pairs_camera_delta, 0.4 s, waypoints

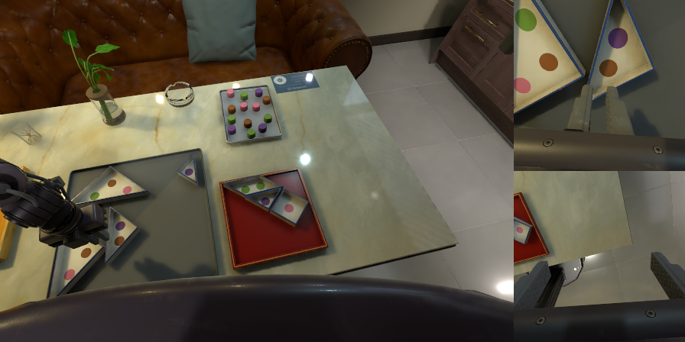R 427 -186 358, 0 51 86, 100 -2 1, 110. L -389 165 612, 1 51 86, 92 -34 20, 14. Base. Camera 695, 0 -52 -86

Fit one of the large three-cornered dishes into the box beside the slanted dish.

R: position x=+0 y=+0 z=+0 rotation rx=+0.0 ry=+0.1 rz=+0.0 | L: position x=-130 y=+32 z=-11 rotation rx=-0.1 ry=+4.7 rz=+8.7 | base forward=+0 left=+0 turn_left=+0.0
